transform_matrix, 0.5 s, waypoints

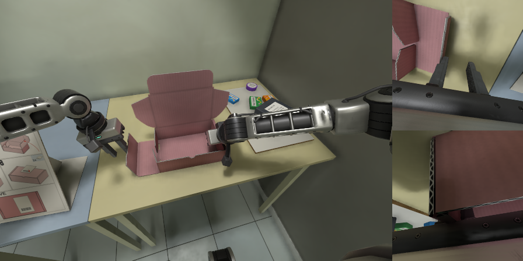R 501 -162 22, 56 3 -83, -5 100 0, 10. L 474 181 60, 1 -20 -98, -4 98 -20, 35. Base. Head -10 47. Camera 116 -13 501, 67 -12 -73, -18 -98 0
right matrix: -0.825 -0.053 0.563 0.501 -0.042 0.999 0.034 -0.162 -0.564 0.004 -0.826 0.022; gripper: 0.010
left matrix: -0.999 -0.037 0.011 0.474 -0.039 0.980 -0.197 0.181 -0.004 -0.197 -0.980 0.060; gripper: 0.035
base: 0.000 0.000 0.000
head: -0.177 0.821

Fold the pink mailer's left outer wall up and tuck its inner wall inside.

right matrix: -0.809 -0.050 0.586 0.502 -0.041 0.999 0.029 -0.164 -0.586 0.000 -0.810 0.005
left matrix: -0.999 -0.037 0.018 0.478 -0.041 0.873 -0.487 0.114 0.003 -0.487 -0.873 0.076; gripper: 0.066
head: -0.178 0.820
